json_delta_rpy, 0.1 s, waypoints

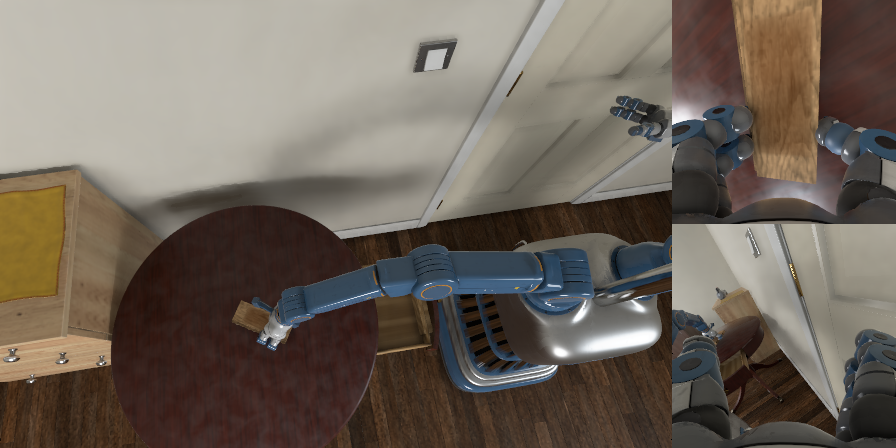R 393 -113 1056, 39 92 -7, 82 -38 -43, 115, tips 0 -72 116, 15 70 117, -15 70 117. L 55 880 786, -4 39 -92, 85 -46 -23, 50, tips 0 36 109, 15 -34 111, -15 -38 111. Camera -98 735 1890, 36 -6 -93, -16 -99 0

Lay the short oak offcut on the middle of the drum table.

{"right": {"position": {"x": 0.0, "y": 0.0, "z": -0.5}}, "left": {"position": {"x": -0.8, "y": 9.2, "z": -12.8}, "rotation": {"roll": -0.7, "pitch": -0.3, "yaw": 0.7}, "grip": 0.31, "thumb": {"thumb_x": 0.0, "thumb_y": -16.4, "thumb_z": -7.2}, "index": {"index_x": 0.7, "index_y": 14.5, "index_z": -7.9}, "middle": {"middle_x": 0.6, "middle_y": 20.6, "middle_z": -11.0}}}
